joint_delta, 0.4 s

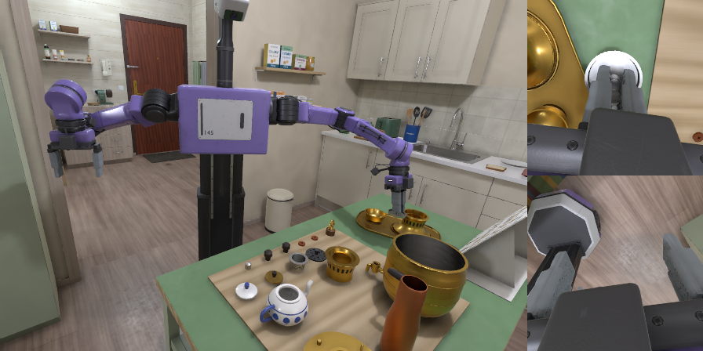R joints 142 115 55 132 -35 -149 83, 319 -430 285, 0 0 -100, 0 -100 0, 94. L joints 104 110 66 101 -78 -78 36, 374 612 160, 24 8 -97, 34 -94 1, 13. Torso joints 838. Base. Camera 1160 -67 578, -92 20 -34, 19 98 6

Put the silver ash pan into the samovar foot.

L495527533375512478558487 B500500500
